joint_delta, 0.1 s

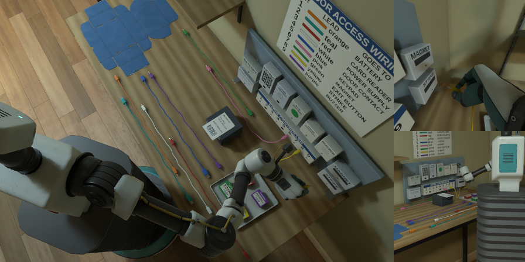R joints -27 71 89 10 -87 163, 268 -752 113, 29 -58 -76, -71 -67 24, 0, tips 19 36 124, 16 57 126, 6 45 63, -10 43 56, -22 41 51. Torso joints 401. Base. Camera -32 -498 1216, 32 16 -93, 34 -94 -5

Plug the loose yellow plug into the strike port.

R538470382509671461499t500527488i505472486m500500501r499500500l500500500 B500500500
